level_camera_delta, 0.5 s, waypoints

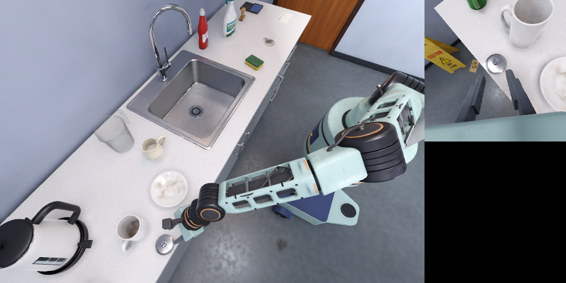R -131 705 40, -56 78 -30, -48 0 88, 36. Camera 1710, 0 87 48, 100 0 0

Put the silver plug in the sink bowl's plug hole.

R451579472500500500500
